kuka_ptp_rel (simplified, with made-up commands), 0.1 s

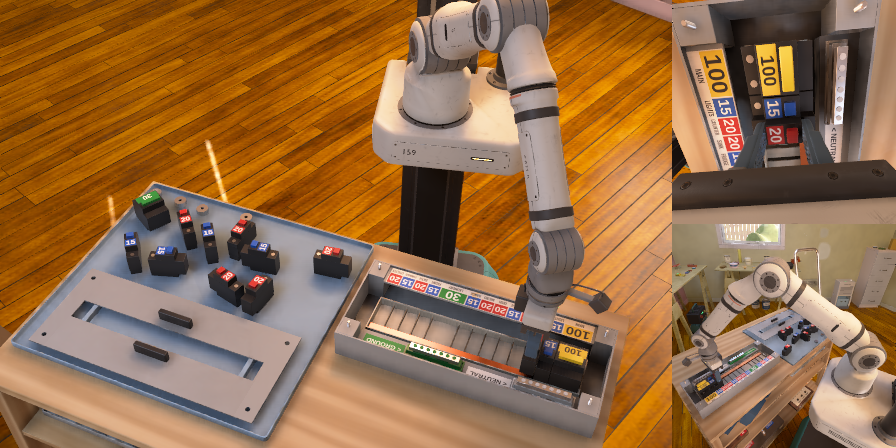R joints -22 50 88 0 42 -55, 619 232 884, 0 0 -100, 98 -22 0, 39. Torso joints 556. Base. Camera 1563 72 2003, -72 -14 -68, -18 98 -2

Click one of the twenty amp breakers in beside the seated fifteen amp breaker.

PTP_REL {A1 0.00, A2 0.52, A3 -0.16, A4 0.00, A5 -0.36, A6 0.00}
GRIP(29.0)
